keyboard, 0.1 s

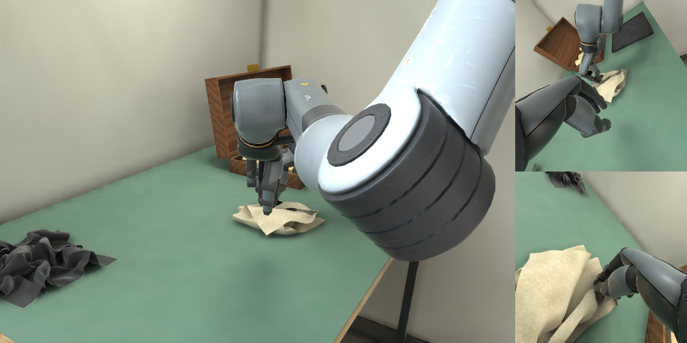R 44 421 947, -1 100 1, -98 -1 19, 0, tips 17 43 124, 24 51 125, 6 43 123, -13 41 58. L 31 321 723, 1 100 0, -7 0 -100, 21, tips 17 -28 124, 25 -65 125, 6 -66 125, -13 -40 66. Base. Camera 1224, 1 34 94, 100 -4 0

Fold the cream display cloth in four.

R> r5 w2
